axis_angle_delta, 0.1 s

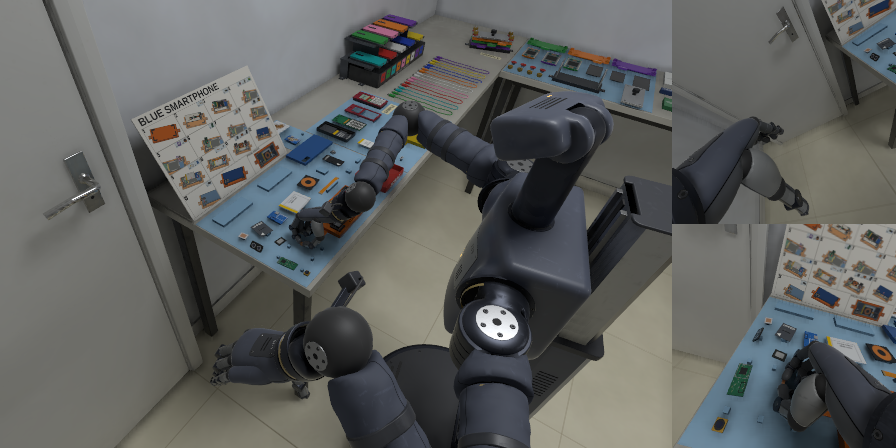R 514 -28 9, 12 38 -92, 95 -31 0, 0, tips 18 35 106, 19 56 108, 6 44 67, -10 41 60, -22 40 55. L 364 405 219, 0 0 -100, -100 0 0, 96, tips 15 12 123, 21 -106 124, 4 -106 125, -13 -107 122, -28 -104 102. Base. Camera 203 635 800, 23 -68 -69, -93 -37 7

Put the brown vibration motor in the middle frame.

right position: 0.1 -0.2 0.7; rotation: -0.95 0.31 0.00 15.3; gripper: 0.0; thumb: -0.1 0.3 -0.2; index: 0.0 -0.2 -0.1; middle: 0.0 0.0 0.0; ring: 0.0 0.0 0.0; little: 0.0 0.0 0.0
left position: 0.0 0.1 0.0
base: 0.0 0.0 0.0
